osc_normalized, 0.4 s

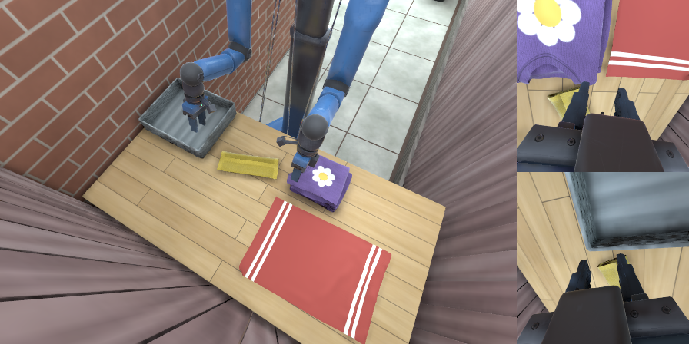R 479 -206 175, 26 0 -97, -97 0 -26, 41. L 477 240 175, 25 1 -97, 97 0 25, 40. Base. Camera 846 314 977, -35 -23 -91, -50 87 -3

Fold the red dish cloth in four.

[0.000, 0.000, 0.000, 0.000, 0.000, 0.000, 0.14, 0.000, 0.000, 0.000, 0.000, 0.000, 0.000, 0.15, 0.000, 0.075, 0.000]
